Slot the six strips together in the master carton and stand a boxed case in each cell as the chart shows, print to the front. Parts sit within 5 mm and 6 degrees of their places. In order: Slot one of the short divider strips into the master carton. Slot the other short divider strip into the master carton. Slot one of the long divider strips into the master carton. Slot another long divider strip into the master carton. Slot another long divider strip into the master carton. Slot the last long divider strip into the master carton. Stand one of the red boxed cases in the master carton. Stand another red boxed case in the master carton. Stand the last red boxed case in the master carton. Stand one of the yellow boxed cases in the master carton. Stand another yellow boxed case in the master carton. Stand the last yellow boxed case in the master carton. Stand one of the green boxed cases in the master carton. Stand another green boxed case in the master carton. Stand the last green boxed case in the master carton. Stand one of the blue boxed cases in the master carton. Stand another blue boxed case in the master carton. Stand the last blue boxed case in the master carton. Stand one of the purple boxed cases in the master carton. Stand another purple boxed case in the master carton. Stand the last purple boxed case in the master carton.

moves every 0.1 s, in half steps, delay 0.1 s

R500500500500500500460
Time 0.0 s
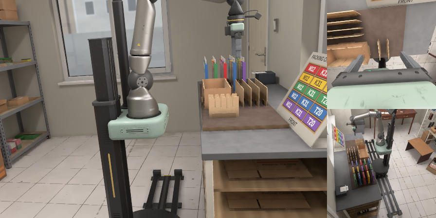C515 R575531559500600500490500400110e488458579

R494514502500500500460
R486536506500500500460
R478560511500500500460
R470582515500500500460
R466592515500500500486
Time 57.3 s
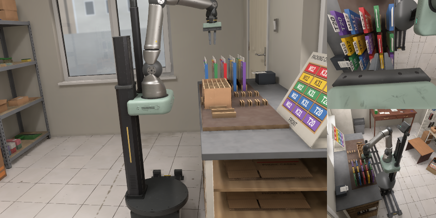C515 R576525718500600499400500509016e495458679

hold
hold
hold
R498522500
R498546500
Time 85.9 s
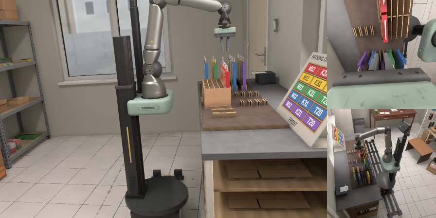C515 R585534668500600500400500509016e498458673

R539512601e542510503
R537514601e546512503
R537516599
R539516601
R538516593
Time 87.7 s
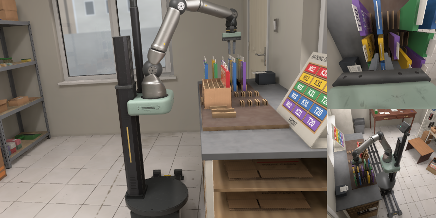C515 R604542715500600500400500509016e522467680

R500542500
R500530498
R500516498
R500506500
hold
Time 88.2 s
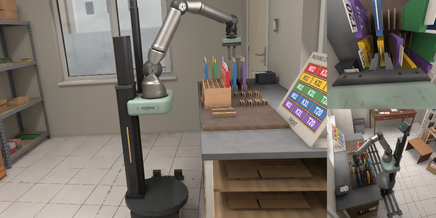C515 R604550715500600500400500509016e524468681

R500500500500500500484
hold
hold
hold
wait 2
R500474500
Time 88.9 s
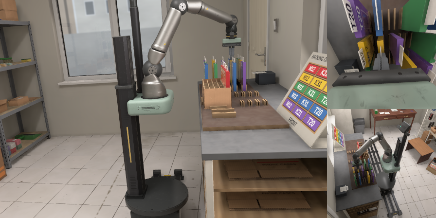C515 R604551715500600500400500509001e524468681

R500446500
R496418500
R492402502
R486396502
R482396502
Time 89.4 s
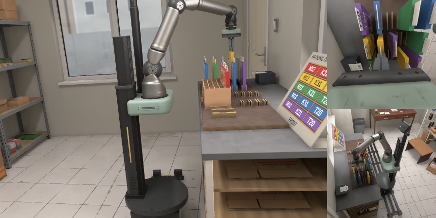C515 R603534715500600500400500509001e520466681

R478396499
R476398495
R477408473
R477420449
R472440425
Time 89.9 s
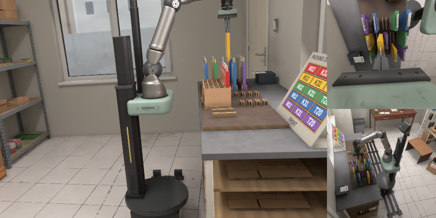C515 R596503711500600500400500509001e512463680

R464464411
R456484407
R452498407
R450508409
R448514409
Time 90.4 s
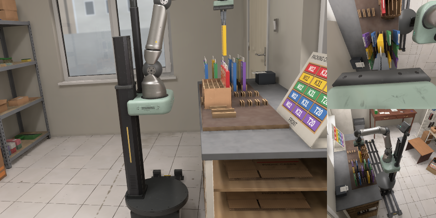C515 R585497687500600500400500509001e495458675

R450518409
R452520407
R459522405
R465524403
R473528403
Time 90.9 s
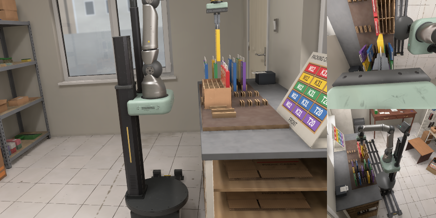C515 R572503660500600500400500509001e483457675

R479530401
R485530400
R487532400
R489532400
R489534400
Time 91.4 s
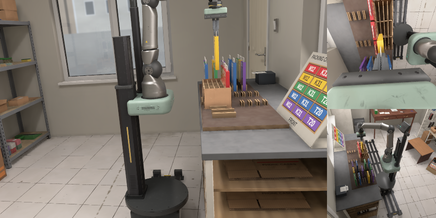C515 R567511633500600500400500509001e486457671

R493534400
R497532400
R500528410
R504526424
R505518446
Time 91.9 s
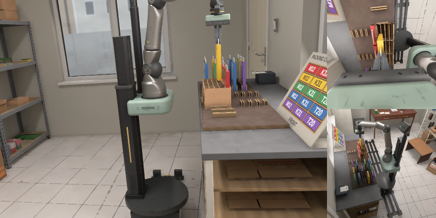C515 R565520606500600500400500509001e497459663

R507510466
R504504484
hold
hold
hold
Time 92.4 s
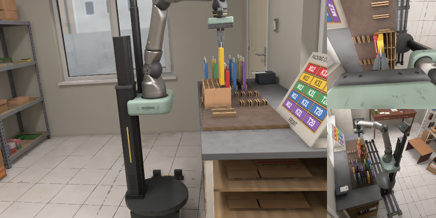C515 R566522599500600500400500509001e500460661

hold
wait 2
R500514500
R500530500
R502538500
R500544502
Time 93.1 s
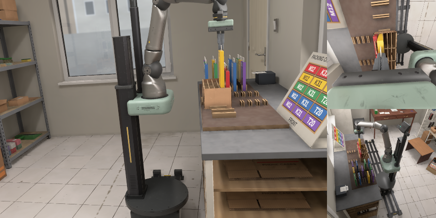C515 R567528600500600500400500509001e500460660

R500562502
R500576500e506504488
R500572498
R498558500
R500542502
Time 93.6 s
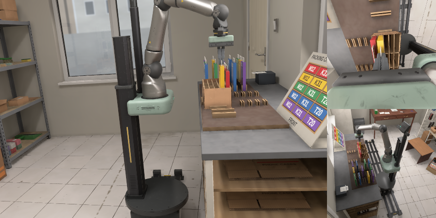C515 R566546600500600500400500509001e503461658

R502526500
R500512500
hold
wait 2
R500502500500500500515
hold
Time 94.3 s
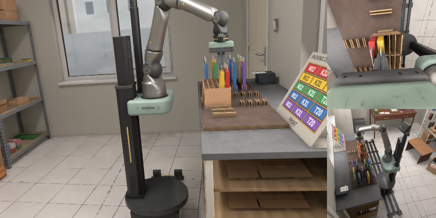C515 R567549600500600500400500509001e503461658

hold
hold
R500486500
R500462500
R500446506
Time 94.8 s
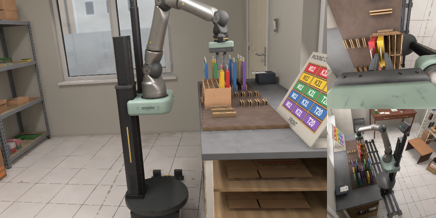C515 R567547600500600500400500509016e503461658

R502446512
R505452534
R506462566
R506474590
R507488600
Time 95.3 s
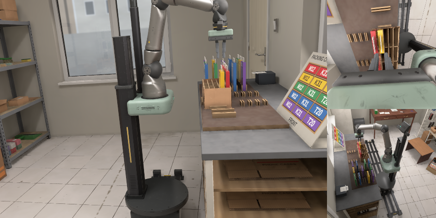C515 R568534611500600500400500509016e495458665

R509498606
R509502606
R509502606
R509504606
R509506606
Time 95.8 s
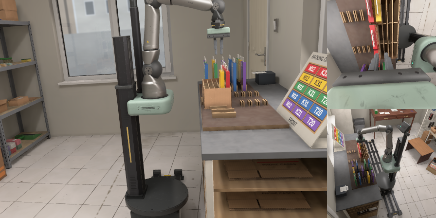C515 R570534640500600500400500509016e487457673

R507506604
R507504604
R509504606
R509506606
R509508606
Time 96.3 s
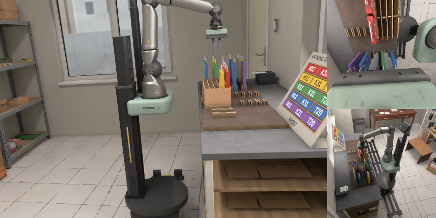C515 R573535670500600500400500509016e485457676

R509506606
R509506606
R509506606
R509506604
R509506604
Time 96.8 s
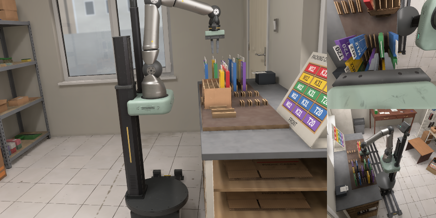C515 R575537699500600500400500509016e491457678

R507508606
R509508606
R509508604
R509510598
R508512588
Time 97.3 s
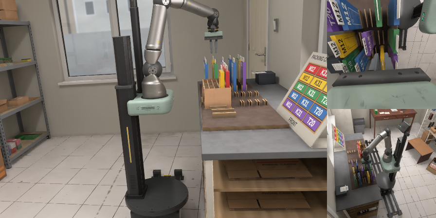C515 R577539729500600500400500509016e505460683

R506512568
R503508546
R501504526
hold
hold
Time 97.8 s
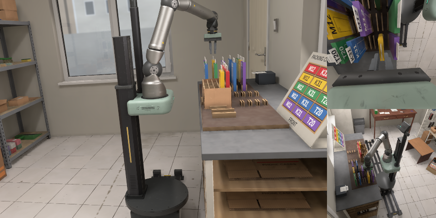C515 R579542743500600500400500509016e511463686

hold
hold
hold
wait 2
R500522500
R500542500
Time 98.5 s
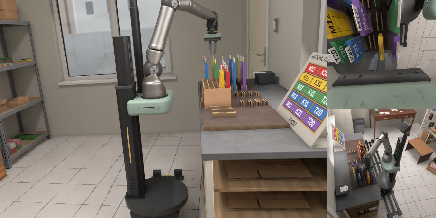C515 R579542743500600500400500509016e511463686

R500542500
R500530498e512504496
R500516500
hold
hold
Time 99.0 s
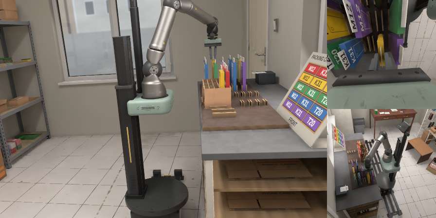C515 R579550743500600500400500509016e514464686

R500500498500500500484
hold
hold
hold
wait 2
R500474500
